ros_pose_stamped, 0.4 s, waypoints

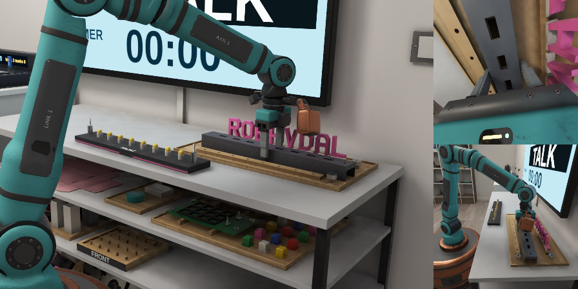R 732 7 37, 0 0 -100, 90 44 0, 61. Base. Camera 14 -1197 416, 40 88 -25, 91 -41 3
pose: {position: {x: 0.7318, y: 0.0070, z: 0.0369}, orientation: {x: -0.528, y: -0.849, z: -0.002, w: 0.000}}
gripper: {position: 0.0615}
base: {forward: 0.0000, left: 0.0000, turn_left: 0.000}

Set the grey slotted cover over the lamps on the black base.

pose: {position: {x: 0.7311, y: 0.0076, z: 0.0456}, orientation: {x: -0.528, y: -0.849, z: 0.001, w: -0.002}}
gripper: {position: 0.0437}
base: {forward: 0.0000, left: 0.0001, turn_left: 0.000}
